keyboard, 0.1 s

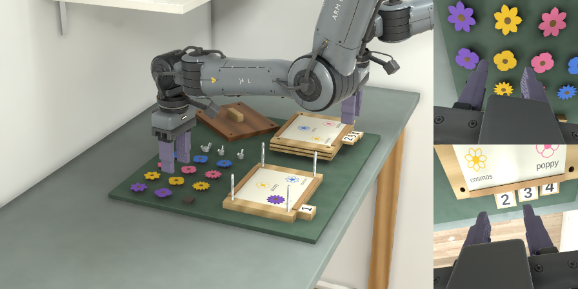R 305 626 1548, 0 100 0, 41 0 91, 46. L -94 671 1396, 0 100 0, 53 0 85, 47. Base. Camera 737, 0 41 91, 100 1 0

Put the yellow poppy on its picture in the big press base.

L> f8
